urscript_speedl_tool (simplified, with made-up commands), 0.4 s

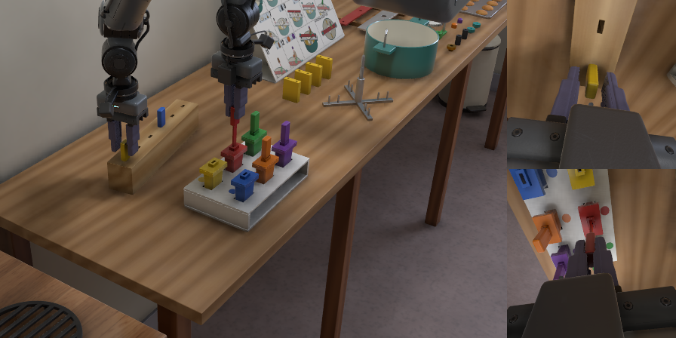R -7 780 1472, 0 100 -1, -85 1 53, 11. L -240 869 1459, 0 100 0, 92 -1 -38, 30. Base. Camera 969, 2 53 85, 100 -4 0

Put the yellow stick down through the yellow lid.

right: speedl(in_tool([0.000, 0.000, 0.001, 0.00, 0.00, 0.00]), a=5)
right: rq_move(255)
left: speedl(in_tool([0.000, 0.000, 0.000, 0.01, 0.02, 0.00]), a=5)
left: rq_move(255)
set_base([0.000, 0.000, 0.000])
